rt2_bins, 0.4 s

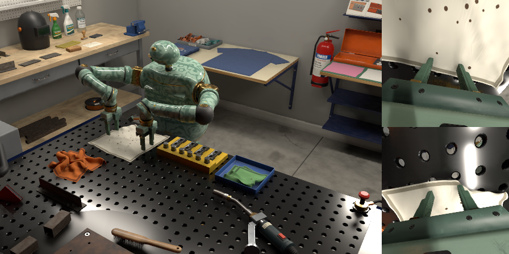R 466 -138 19, 0 0 -100, -100 0 0, 54. L 474 106 14, 0 0 -100, -100 1 0, 54. Base. Camera 1786 1235 1026, -74 -49 -47, -56 83 1

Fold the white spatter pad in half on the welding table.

0 128 129 126 128 128 128 131 128 128 128 128 128 128 130 128 128 128
